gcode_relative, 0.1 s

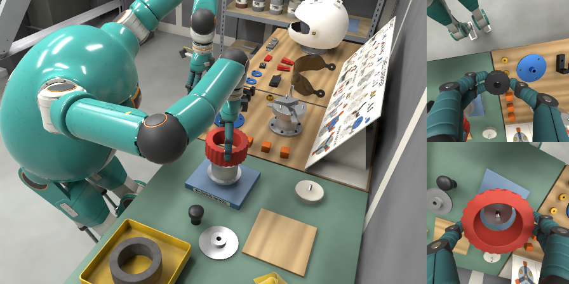R 464 -98 166, 0 0 -100, -17 99 0, 112, tips 0 -65 146, 12 63 147, -12 64 147. L 352 117 177, 0 1 -100, 45 89 1, 34, tips 0 26 145, 12 -25 146, -12 -25 146. Base. Camera 529 -891 800, -10 77 -63, 99 16 4

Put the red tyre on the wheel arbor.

T1 G91 G1 X0.0 Y0.3 Z-6.7 A0.0 B0.0 C0.0 S96.8
T2 G91 G1 X0.0 Y0.0 Z0.0 A0.0 B0.0 C0.0 S19.7
